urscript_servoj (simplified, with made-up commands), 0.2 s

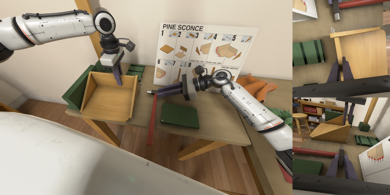R joints 55 23 -58 80 -73 65 -63, 482 73 23, -14 86 -50, 99 16 1, 20. L joints 101 56 -97 104 96 -91 -33, 453 283 57, 0 1 -100, -98 -18 0, 10. Torso joints 291. Base. Head 20 52. Camera 141 25 413, 58 21 -79, 34 -94 0
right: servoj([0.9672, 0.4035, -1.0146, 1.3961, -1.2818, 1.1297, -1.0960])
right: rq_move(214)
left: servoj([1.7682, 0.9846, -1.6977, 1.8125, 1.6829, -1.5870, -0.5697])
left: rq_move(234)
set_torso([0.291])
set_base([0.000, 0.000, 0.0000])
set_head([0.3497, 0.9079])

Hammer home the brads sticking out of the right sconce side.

right: servoj([0.9909, 0.4055, -1.0110, 1.4069, -1.2749, 1.1440, -1.0622])
right: rq_move(255)
left: servoj([1.7664, 0.9932, -1.6976, 1.8180, 1.6786, -1.5804, -0.5751])
left: rq_move(255)
set_base([0.000, 0.000, -0.0002])
set_head([0.3478, 0.9075])
